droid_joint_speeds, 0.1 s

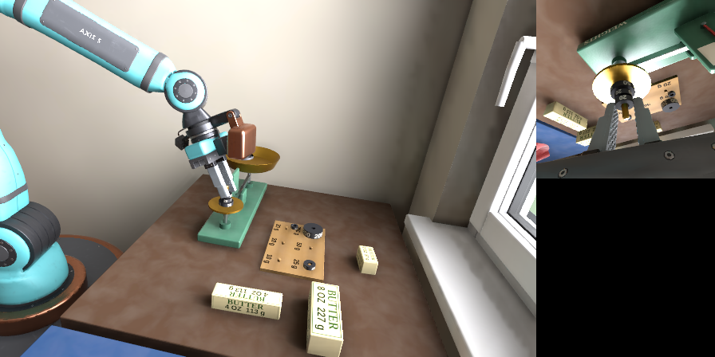R joints -28 -14 130 -17 39 34, 536 203 121, 47 4 -88, -8 100 0, 22. Camera 887 -355 435, -38 84 -39, 89 45 9

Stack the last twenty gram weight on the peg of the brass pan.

[0.00, 0.00, 0.00, 0.00, 0.00, 0.00, 0.83]
